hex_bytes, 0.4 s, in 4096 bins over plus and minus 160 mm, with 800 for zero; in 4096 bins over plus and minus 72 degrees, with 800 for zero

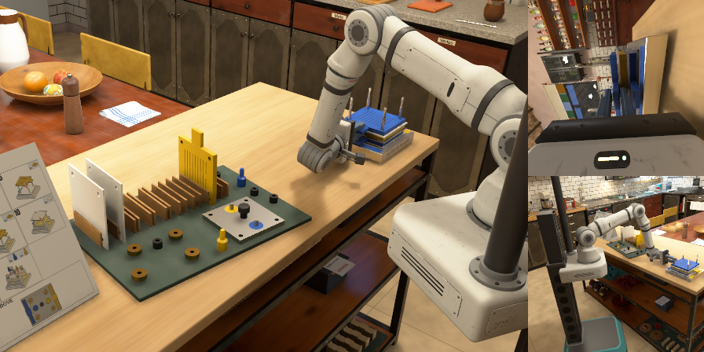R 300 703 1590, 61 0 79, 0 100 0, 15. Base. Camera 775, 3 48 88, 100 -5 0

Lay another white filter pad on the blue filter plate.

7F97F97207FF7F9800C6B800800800
